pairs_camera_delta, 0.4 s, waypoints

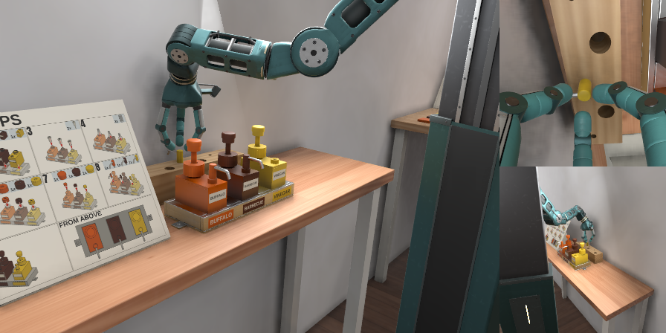R -164 -55 1077, -10 94 33, 15 34 -93, 25, tips 0 -21 153, 18 10 152, -18 10 152. Base. Camera 397, 4 -95 -30

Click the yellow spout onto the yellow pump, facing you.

position x=-2 y=+26 z=+7 rotation rx=+0.0 ry=+0.0 rz=+0.0 grip=+1 index index_x=+0 index_y=+0 index_z=+0 middle middle_x=+0 middle_y=+0 middle_z=+0 | base forward=+0 left=+0 turn_left=+0.0
